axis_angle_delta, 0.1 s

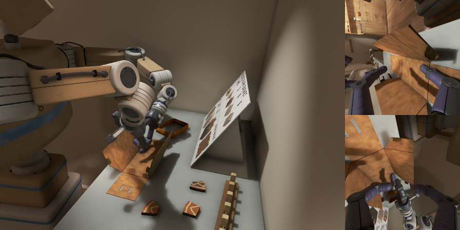R 399 -54 127, -26 61 -75, -77 34 54, 43, tips 0 -30 130, 0 29 130. L 415 18 51, -31 -78 -55, 9 55 -83, 72, tips 0 47 143, 0 -42 144. Base. Camera 576 -675 495, -6 91 -41, 99 9 6

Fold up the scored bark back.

right position: 0.1 -0.8 -0.6; rotation: -0.45 -0.04 -0.89 5.6; gripper: 2.2; thumb: 0.0 1.3 0.0; index: 0.0 -1.2 0.0
left position: 0.4 0.9 1.0; rotation: 0.82 -0.44 0.35 4.2; gripper: 5.4; thumb: 0.0 -1.2 -0.6; index: 0.0 1.2 -1.3
base: 0.0 0.0 0.0
